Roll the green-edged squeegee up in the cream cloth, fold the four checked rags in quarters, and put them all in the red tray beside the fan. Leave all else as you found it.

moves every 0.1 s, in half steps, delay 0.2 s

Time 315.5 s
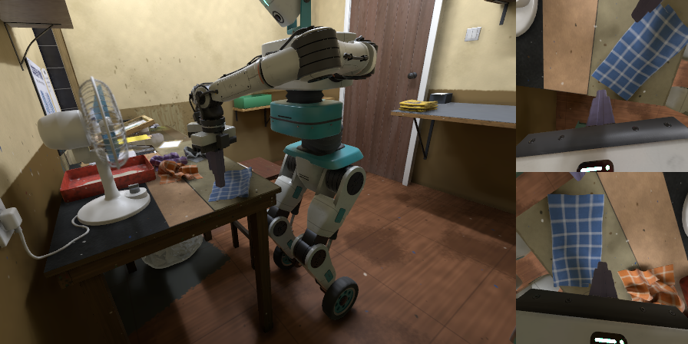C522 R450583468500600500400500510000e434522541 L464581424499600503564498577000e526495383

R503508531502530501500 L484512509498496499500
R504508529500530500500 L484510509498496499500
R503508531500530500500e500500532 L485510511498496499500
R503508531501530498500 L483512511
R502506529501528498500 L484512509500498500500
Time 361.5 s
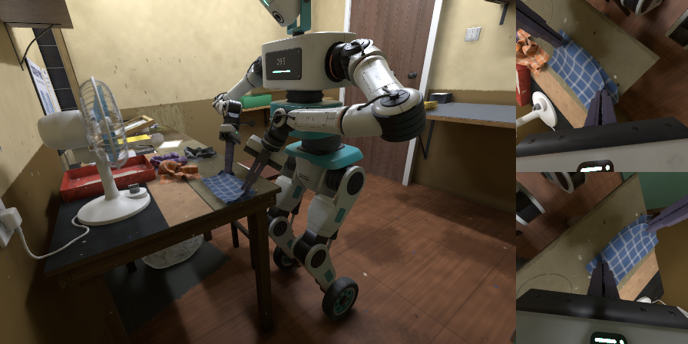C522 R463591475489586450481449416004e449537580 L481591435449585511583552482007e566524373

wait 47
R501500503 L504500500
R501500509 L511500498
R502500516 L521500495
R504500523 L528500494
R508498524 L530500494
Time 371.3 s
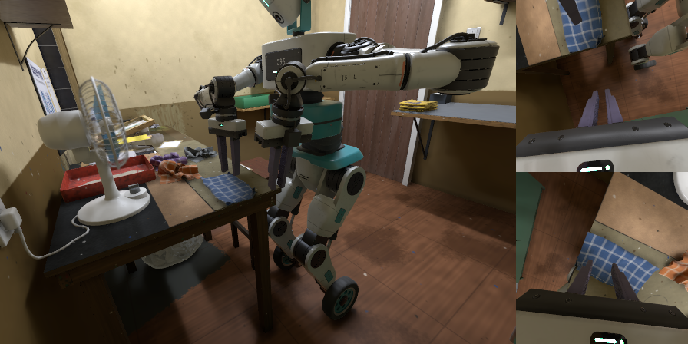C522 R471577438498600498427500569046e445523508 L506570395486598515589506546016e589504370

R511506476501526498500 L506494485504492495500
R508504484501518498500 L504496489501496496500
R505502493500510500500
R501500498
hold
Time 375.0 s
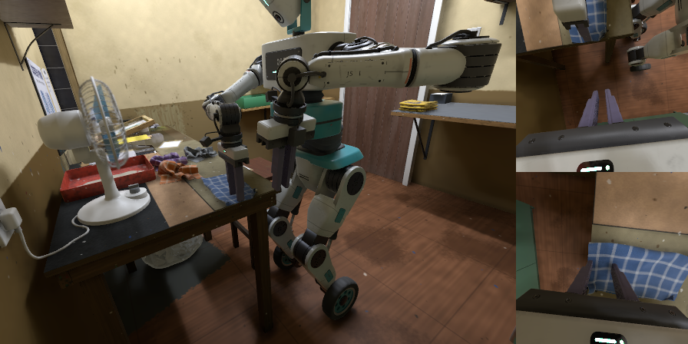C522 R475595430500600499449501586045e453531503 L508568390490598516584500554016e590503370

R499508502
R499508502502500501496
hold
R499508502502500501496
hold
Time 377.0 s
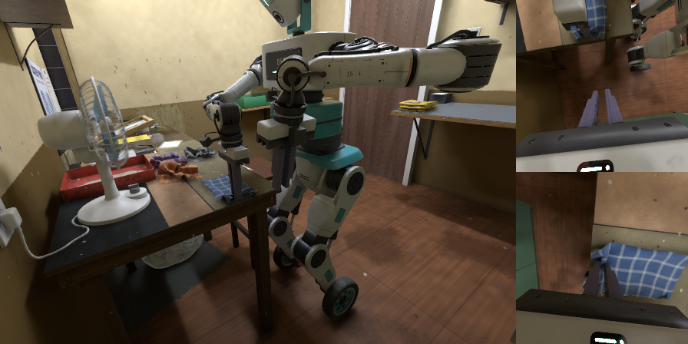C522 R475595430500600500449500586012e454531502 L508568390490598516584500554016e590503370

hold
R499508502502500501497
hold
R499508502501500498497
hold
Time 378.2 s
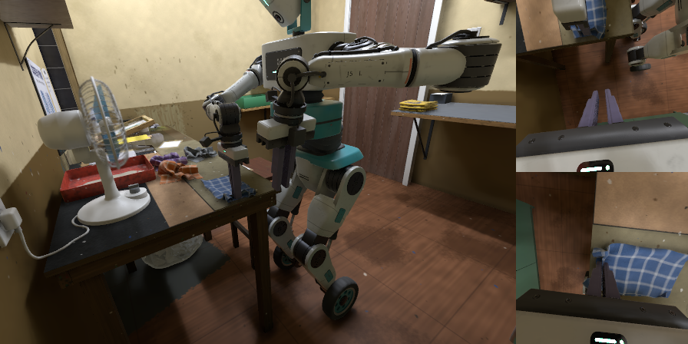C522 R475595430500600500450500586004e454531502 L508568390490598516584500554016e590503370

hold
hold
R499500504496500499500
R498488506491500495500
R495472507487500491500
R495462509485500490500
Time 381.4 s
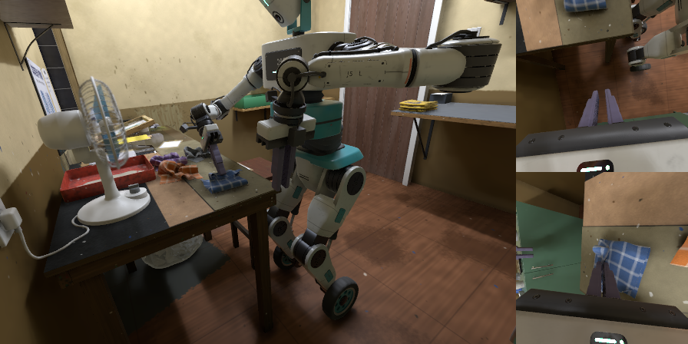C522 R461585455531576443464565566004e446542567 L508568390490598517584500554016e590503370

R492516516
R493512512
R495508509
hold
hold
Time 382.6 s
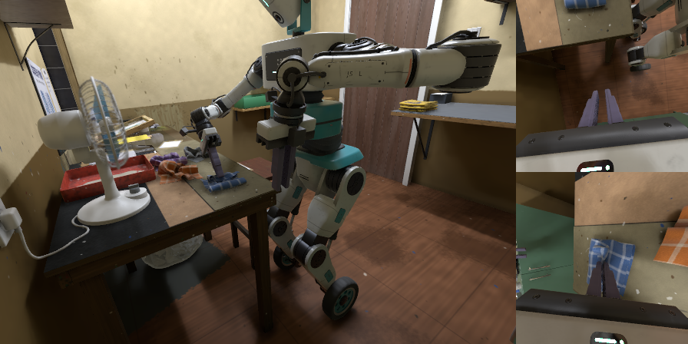C522 R458589459530576443464565567005e447541572 L508568390490598517584500554016e590503370

R500500500
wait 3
R497500507504500501500
R492502514506500502500
R488502519507500505500
R487502523509500505500
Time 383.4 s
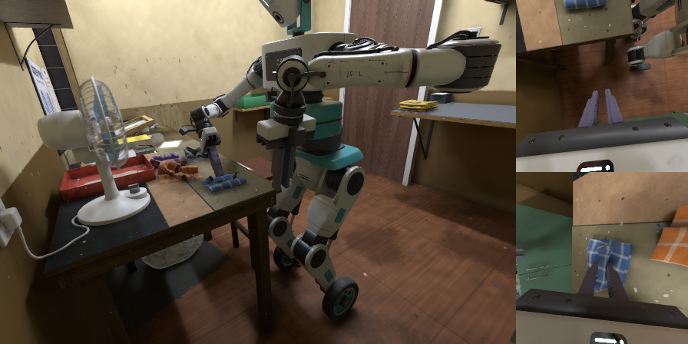C522 R458589461529578444464563569022e447540572 L508568390490598517584500554016e590503370

R486502525510500506500
R485504528512500507500
R484504530513500505500
R483502532513500505500
R481502531512500507500
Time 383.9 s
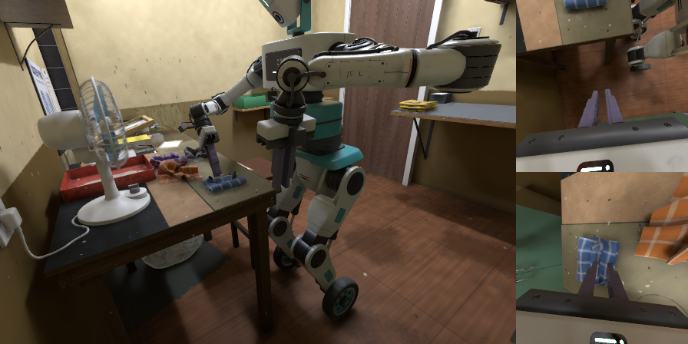C522 R454590468525584452461554574022e446537574 L508568390490598517584500554016e590503370

R484504530512500507500
R486500525516500508500
R492492516520500510500
R498486506524498511500
R501482498527500515500
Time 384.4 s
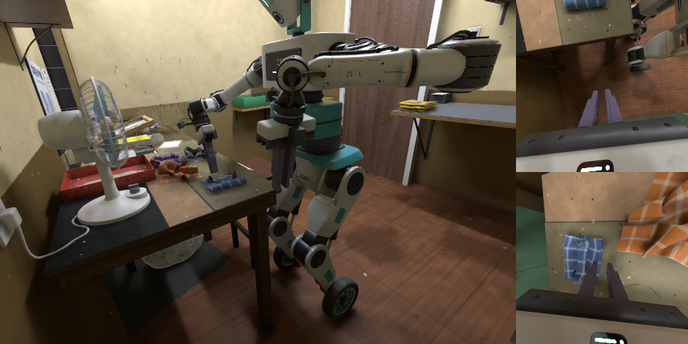C522 R450590475519591464458541581022e444534575 L508568390490598517584500554016e590503370

R501480496527500515500
R503478497527500515500
R501482496522500511500
R501488498514500508500
hold
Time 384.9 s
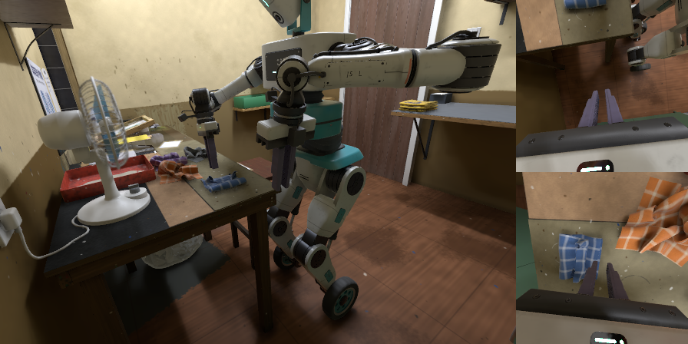C522 R450585475507599487454515587022e438532559 L508568390490598516584500554016e590503370

R500500500502500501500
R500500500
hold
hold
hold
R507504494502500501496
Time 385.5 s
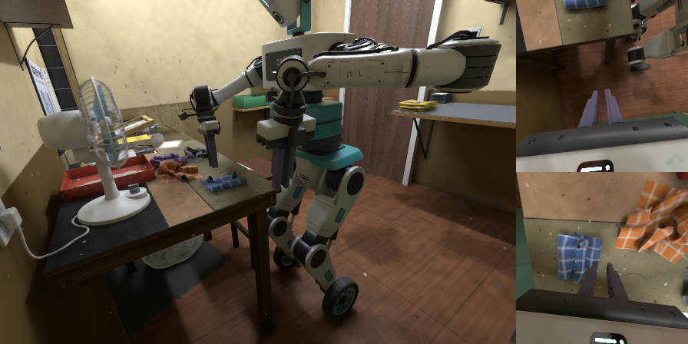C522 R450584475505600492454510588022e437531554 L508568390490598517584500554016e590503370

R514510491505500504500
R523514485507500505500
R526518482509500505496
R528520483509500504500
R524520488509500504496
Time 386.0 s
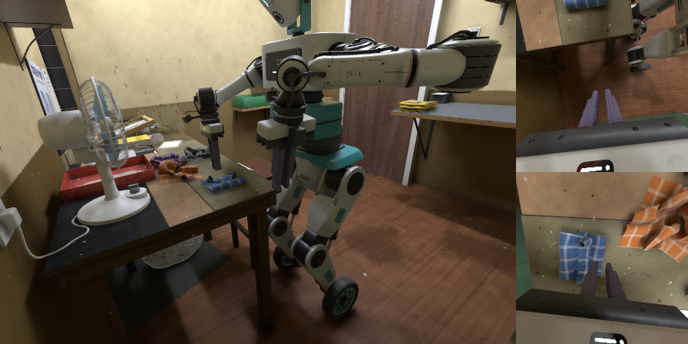C522 R454586472502600495453505588014e438533549 L508568390490598516584500554016e590503370

R517522494
R510524502500500500497
R509520505
R512516509500500500497
R516510513
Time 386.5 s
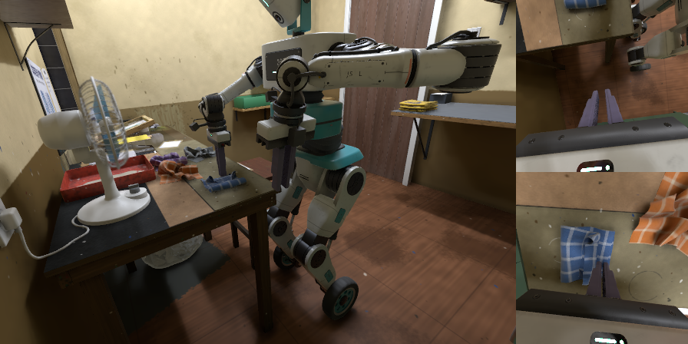C522 R458592471500600500454500589004e439536542 L508568390490598517584500554016e590503370

R518504515e500500511
R520500516e498498510
R520500516
R520500516
R520500516
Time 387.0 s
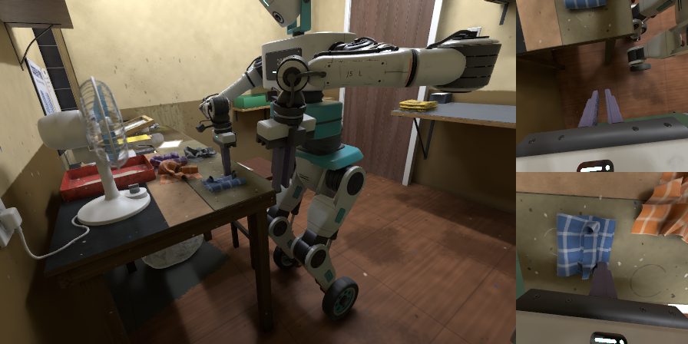C522 R463594474500600500454500589000e440537544 L508568390490598517584500554016e590503370

R521502517
R520500516
R515490512e496492505
R512480507e490482498
R506464500e483468489
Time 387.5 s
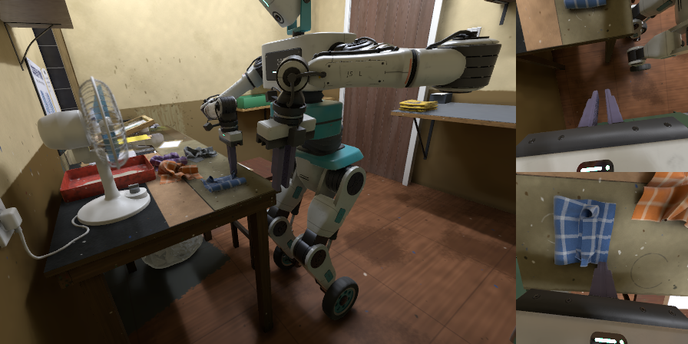C522 R469594479500600500454500589000e441538547 L508568390490598517584500554016e590503370

R502456494e477456481
R496468473502498501500e480458462
R491486451504498501500e493476446
R488496442506498502500
R489498440505498504500
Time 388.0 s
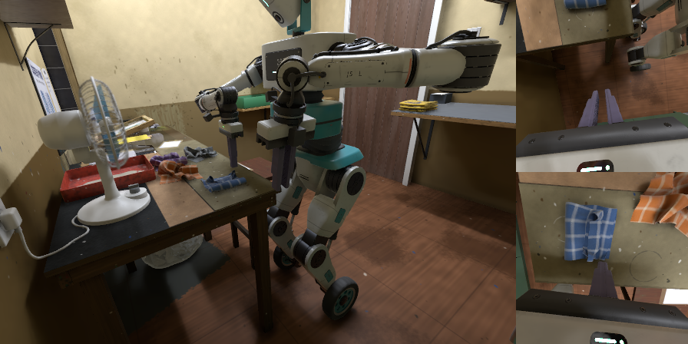C522 R469585475499600501453499588000e436529542 L508568390490598516584500554016e590503370

R487500439503498503500
R486500441503498503500
R490500453
R493500467501500503500
R496500483
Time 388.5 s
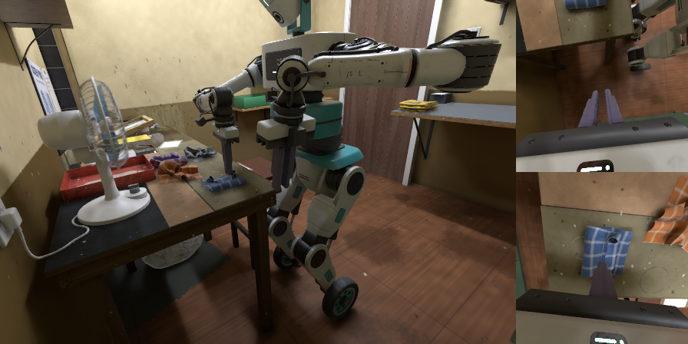C522 R466585459497600506452493587000e439527525 L508568390490598516584500554016e590503370

hold
hold
hold
R494516500
R487530499
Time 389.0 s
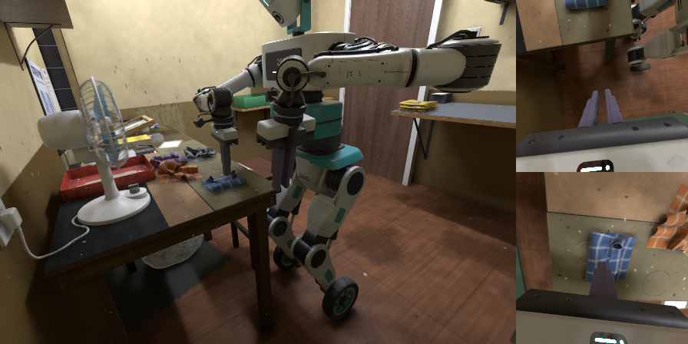C522 R465585456496600506452493587000e440526521 L508568390490598517584500554016e590503370

R487532499
R492526499
R496524499
R498522499
R500512500
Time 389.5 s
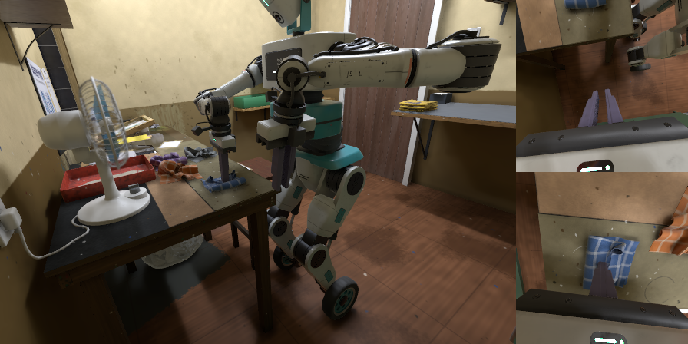C522 R462592456496600506452493587000e440529522 L508568390490598517584500554016e590503370

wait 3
R500502500
hold
R500502500
R500502500
R500504500
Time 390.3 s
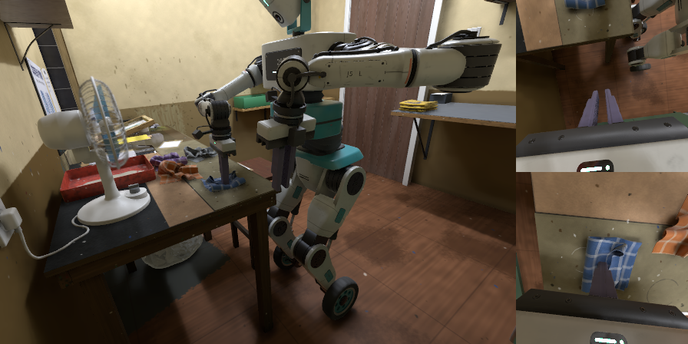C522 R462594456496600506452493587000e441530523 L508568390490598517584500554016e590503370

hold
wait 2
R494500510500500500540
R489498522500500500540
R486498525500500500540
R486498525500500500540
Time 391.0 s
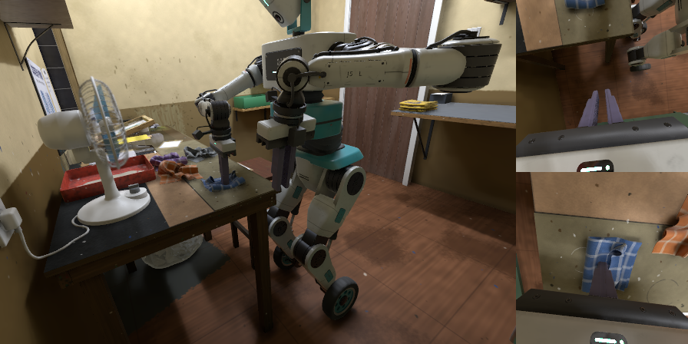C522 R462594456496600506452493587000e441530523 L508568390490598517584500554016e590503370

R487496523501500498540
R489496522501500498540
R492498514500500500526
hold
hold
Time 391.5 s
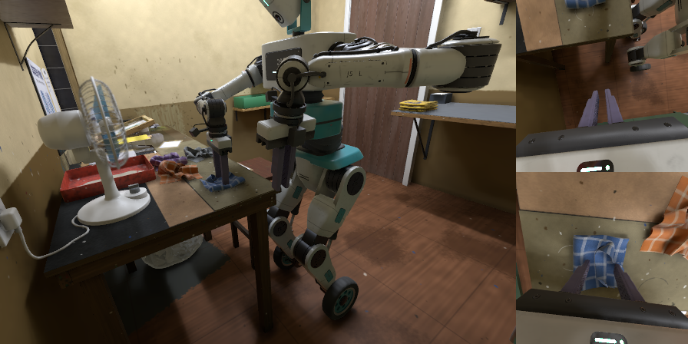C522 R458593463497600506452493587069e438530531 L508568390490598517584500554016e590503370

hold
hold
hold
hold
hold
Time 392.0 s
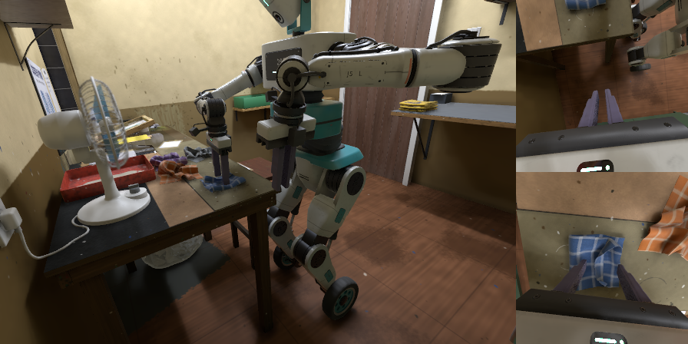C522 R458593464496600506452493587074e438530531 L508568390490598517584500554016e590503370

hold
hold
R500498500
R498494499498500499500
R498490499495500496500
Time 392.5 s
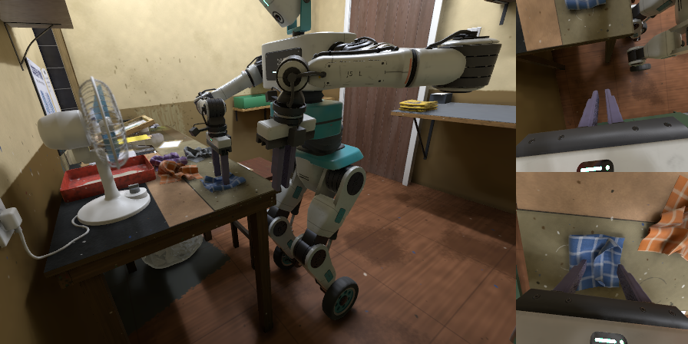C522 R458593464496600506452493587074e438530531 L508568390490598517584500554016e590503370

R496488499495500496500
R493492506
R491496513498500499500
R486500518
R485502522
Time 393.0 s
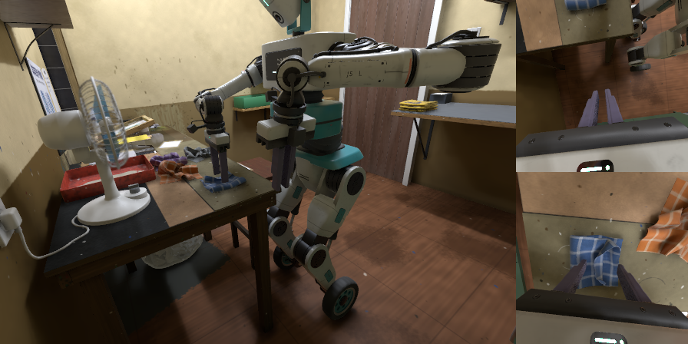C522 R457591464498600503451496587074e437529534 L508568390490598517584500554016e590503370

R485502522
R485502522
R485502522
R485502522
R485504522
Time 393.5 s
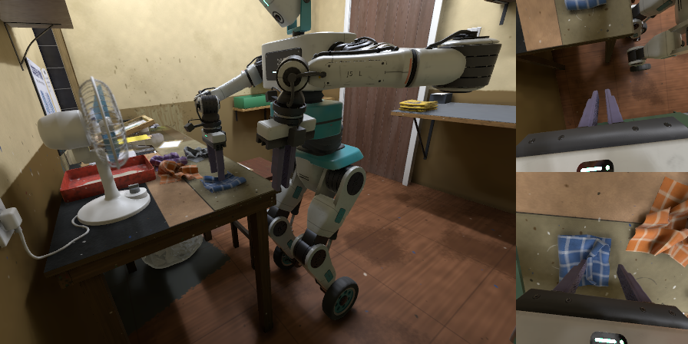C522 R453591470499600502451497587074e436528541 L508568390490598517584500554016e590503370

R484504524
R487504523
R488500521
R492492514496500505500e495488524
R500480506489500511500
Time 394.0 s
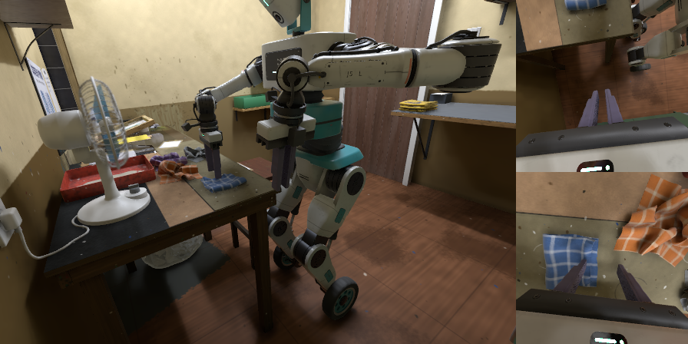C522 R449592476499600502452497587074e435528548 L508568390490598517584500554016e590503370

R509468499485500516500
R515466489485500518500
R524476471486500518500
R535486454489500517500
R540490447490500515500
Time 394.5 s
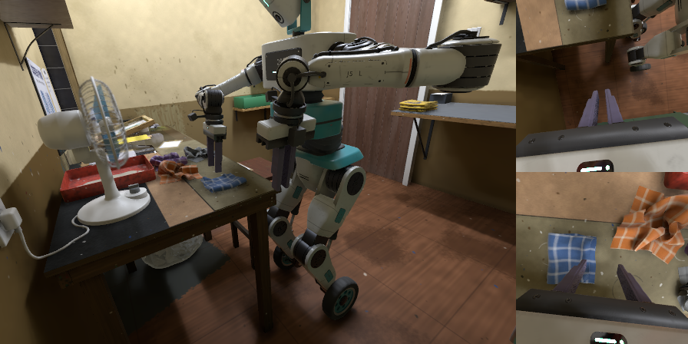C522 R450586477488599492452501587074e435525553 L508568390490598517584500554016e590503370

R539492449490500515500
R530494460491500513500
R522496472495500509500
R512498485
R504500495499500502500
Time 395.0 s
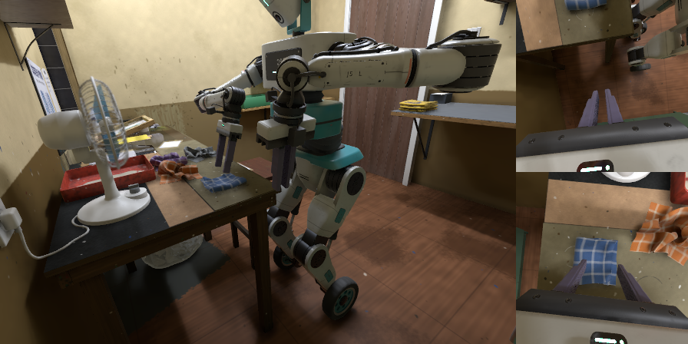C522 R459583464473595483451502587074e437529538 L508568390490598517584500554016e590503370

hold
hold
hold
R501506498499498502476
R500510496498496506500
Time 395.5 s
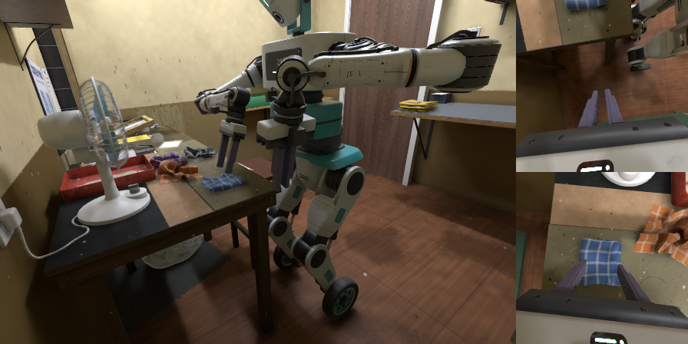C522 R461583462471594482452502587074e437530535 L508568390490598517584500554016e590503370

R501516492496494509500
R502520488498494510500e502502490
R503520493
R501520498499500502500
R500522500
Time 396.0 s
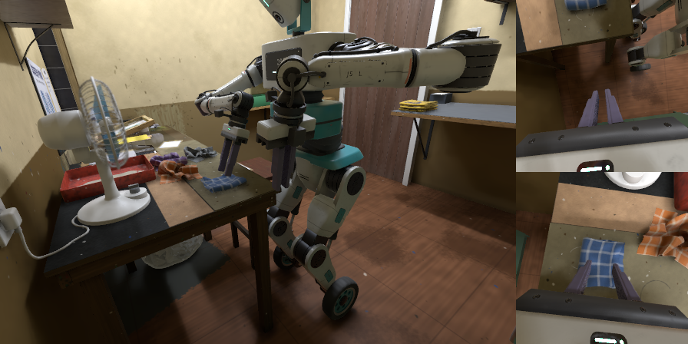C522 R461586461466592479448500585050e438531534 L508568390490598517584500554016e590503370

R500520500
R500516500
R499512502
hold
hold
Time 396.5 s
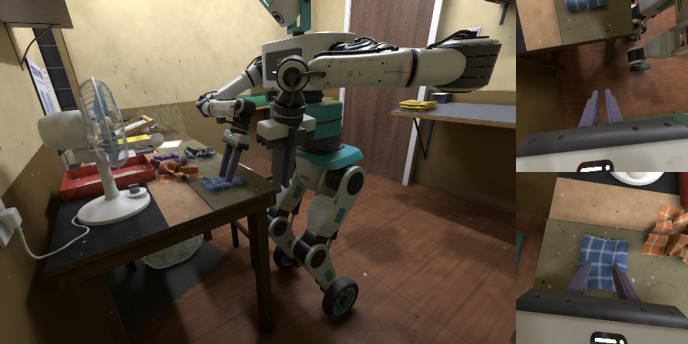C522 R461592460465591479448500586050e439533534 L508568390490598517584500554016e590503370

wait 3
R498502499
R499504497
R499506497
R498506499
R498504499
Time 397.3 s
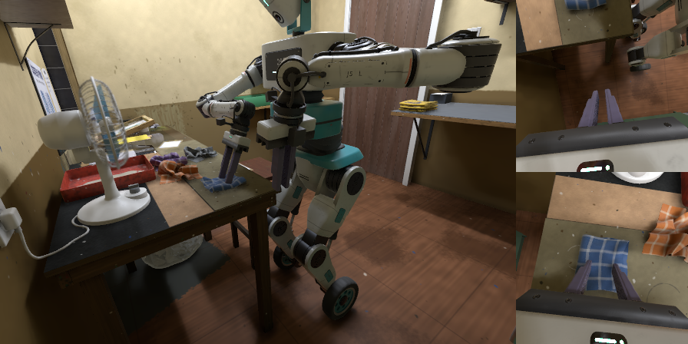C522 R461593460466592479448500586050e439533534 L508568390490598517584500554016e590503370

hold
R498504499
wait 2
R500502500500500500497
R498504499
hold
R498506499
R498506499500500500497
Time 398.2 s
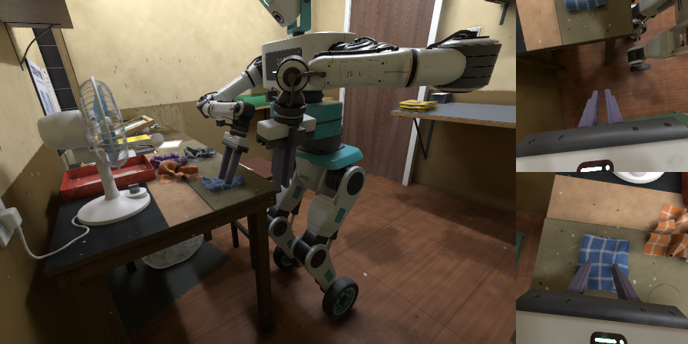C522 R461593460465591479448500585050e439534534 L508568390490598517584500554016e590503370

R500506500500500500497
R500506500500500500497
R500508500500500500497
R499508502500500500497
R499508502501500498497
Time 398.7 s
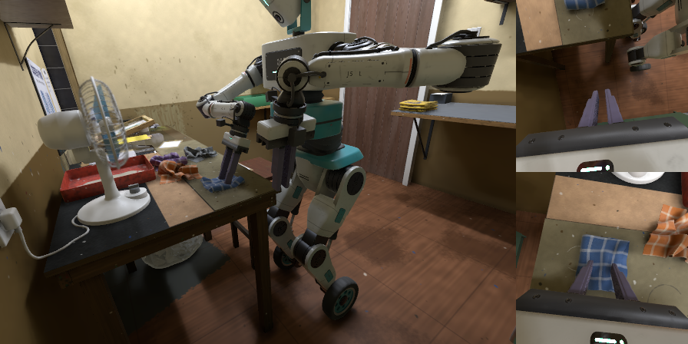C522 R461593460465591479448500585042e440534534 L508568390490598517584500554016e590503370

R499508502501500498497
R500506500501500498497
R500508500500500500497
R500508500500500500497
R501506503501500498497
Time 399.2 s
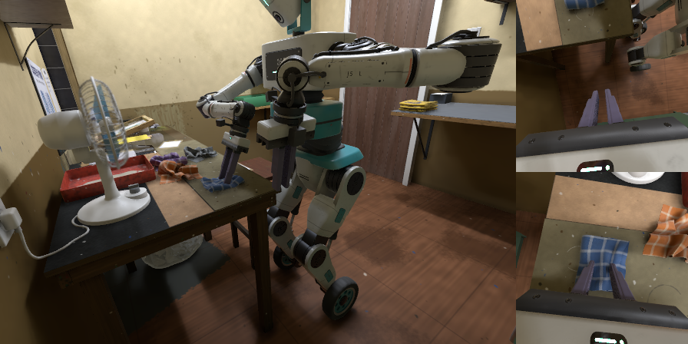C522 R460593460465591479448500585036e439534534 L508568390490598517584500554016e590503370

R500508500501500498497
R500508500501500498497
R500508500500500500497
R500508500500500500497
R500510500501500498497
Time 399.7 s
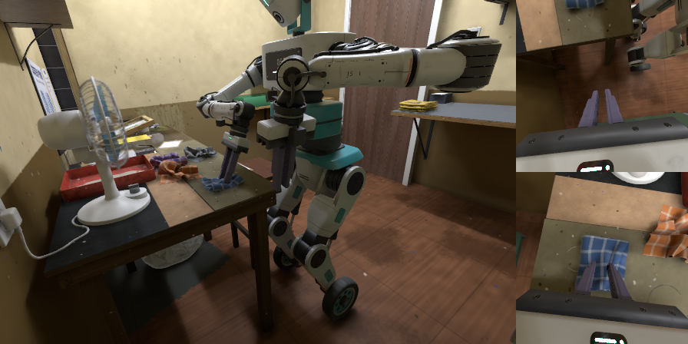C522 R460593460465591479448500585029e440534534 L508568390490598517584500554016e590503370

R499510502501500498497
R501508503501500498497
R501508503501500498497
R500508500501500498497
R500508500500500500497
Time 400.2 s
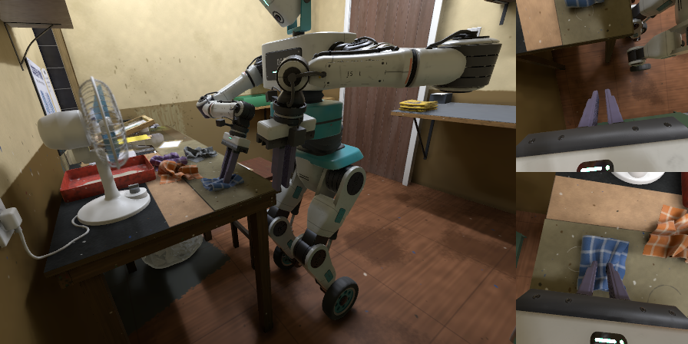C522 R460593460465591479448500585023e440534534 L508568390490598517584500554016e590503370

R502508501500500500497
R501510503501500498497
R501510503501500498497
R501508503501500498497
R502508501501500498497
